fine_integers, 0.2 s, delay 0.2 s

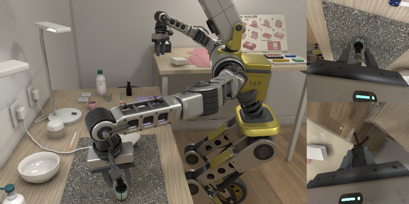R 386 -376 918, 0 0 -100, 50 87 0, 35. L 372 623 817, -10 -23 -97, 97 21 -15, 42. Base. Camera 199 1172 1314, 13 -90 -42, -99 -15 0
38578,-37611,91841,8156,30325,51,3497,37232,62348,81700,18999,23837,-3749,4193,0,0,0

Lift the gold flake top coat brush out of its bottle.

38584,-37615,91837,8154,30316,55,3497,37244,62364,81632,18994,23837,-3742,193,6,1,0
